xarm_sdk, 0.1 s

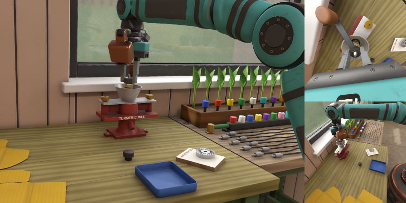R 853 248 189, 0 1 -100, -61 -79 0, 30. Camera -184 552 372, 91 -34 -23, -34 -94 7
arm.set_servo_cartesian([852.9, 248.4, 188.9, -179.8, 0.3, -37.3])
arm.set_gripper_position(230)

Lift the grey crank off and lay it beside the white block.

arm.set_servo_cartesian([852.7, 247.8, 196.3, -179.7, 0.3, -37.3])
arm.set_gripper_position(0)
